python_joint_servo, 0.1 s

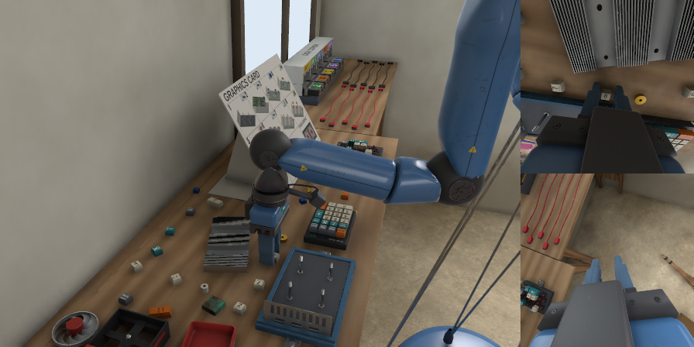R joints 29 -8 138 0 -95 0, 411 -398 191, 50 -27 -82, -48 -88 0, 28. L joints 46 -7 110 0 -104 -14, 297 439 16, 0 0 -100, 53 -85 0, 28. Torso joints 702. Base. Camera -238 895 564, 69 -56 -47, -63 -78 0
right.servo_j([0.506, -0.146, 2.409, 0.004, -1.662, -0.007])
right.gripper.move(0.028)
left.servo_j([0.799, -0.116, 1.923, -0.001, -1.810, -0.241])
left.gripper.move(0.028)
torso.move(0.702)
base.move(0.000, 0.000, 0.000)

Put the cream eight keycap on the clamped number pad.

left.gripper.move(0.012)
